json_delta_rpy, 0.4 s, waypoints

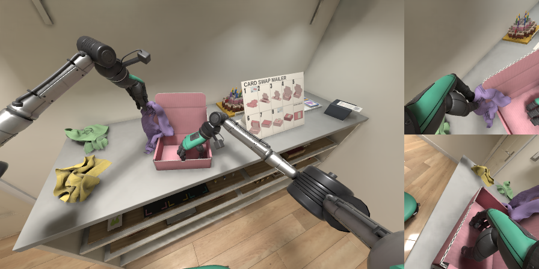R 531 -10 18, 2 1 -100, -1 100 1, 52, tips 15 13 125, 21 80 126, 4 81 125, -13 81 122, -28 83 109. L 638 160 224, -8 -14 -99, -100 3 7, 0, tips 15 -36 126, 20 -49 125, 6 -50 127, -12 -47 122, -28 -88 110. Base. Head -6 33. Camera 148 -9 490, 75 -9 -66, -10 -99 1

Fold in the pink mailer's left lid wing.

{"right": {"position": {"x": -0.5, "y": -2.5, "z": -11.5}, "rotation": {"roll": -0.4, "pitch": 0.3, "yaw": -0.5}, "grip": 0.52, "thumb": {"thumb_x": 6.0, "thumb_y": 1.1, "thumb_z": -0.1}, "index": {"index_x": -1.0, "index_y": -1.0, "index_z": -1.0}, "middle": {"middle_x": 0.0, "middle_y": 0.2, "middle_z": 0.0}, "ring": {"ring_x": 0.0, "ring_y": -0.2, "ring_z": 0.0}, "little": {"little_x": 0.1, "little_y": 0.1, "little_z": -0.2}}, "left": {"position": {"x": -8.3, "y": -2.7, "z": -0.3}, "rotation": {"roll": -0.2, "pitch": -2.2, "yaw": 0.1}, "thumb": {"thumb_x": 3.4, "thumb_y": -33.1, "thumb_z": -14.9}, "index": {"index_x": -0.6, "index_y": 16.7, "index_z": -7.2}, "middle": {"middle_x": -1.4, "middle_y": 11.3, "middle_z": -5.9}, "little": {"little_x": 1.0, "little_y": -1.5, "little_z": -0.2}}, "base": {"forward": 0.0, "left": -0.1, "turn_left": 0.0}, "head": {"pan": 0.1, "tilt": 0.0}}
